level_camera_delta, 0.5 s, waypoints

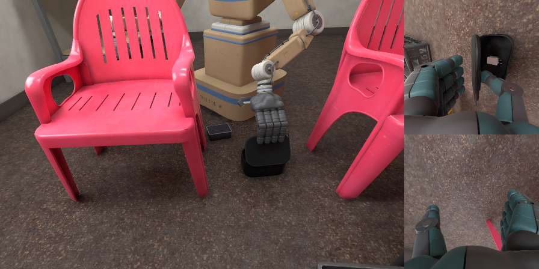R -443 440 1191, 0 100 1, 65 0 -76, 156, tips 0 -96 181, 43 93 184, 14 93 184, -14 93 184, -43 93 184. L 248 553 730, 5 86 -51, -8 51 86, 38, tips 0 33 180, 43 -31 184, 14 -31 184, -14 -31 184, -43 -31 184. Camera 743, -3 59 81, 100 4 0

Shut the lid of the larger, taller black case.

R500500500 L495548561473499498501t500500500i500500500m500500500r500500500l500500500
